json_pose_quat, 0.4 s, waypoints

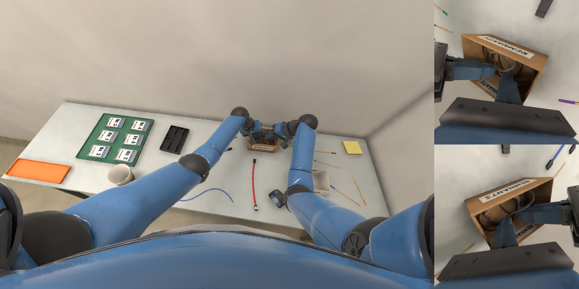R 592 -251 844, 24 47 -85, 13 85 51, 0. L 597 -201 845, 11 -52 -85, 8 85 -52, 0. Base. Camera 99 1 1596, 51 1 -86, 2 -100 0
{"right": {"position": [0.592, -0.251, 0.844], "rotation": [0.098, 0.097, 0.956, 0.258], "gripper": 0.000}, "left": {"position": [0.597, -0.201, 0.845], "rotation": [0.061, 0.023, 0.961, -0.270], "gripper": 0.000}, "base": [0.000, 0.000, 0.000]}

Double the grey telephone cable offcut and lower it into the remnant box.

{"right": {"position": [0.592, -0.251, 0.845], "rotation": [0.098, 0.098, 0.956, 0.258], "gripper": 0.013}, "left": {"rotation": [0.062, 0.022, 0.961, -0.270], "gripper": 0.014}}
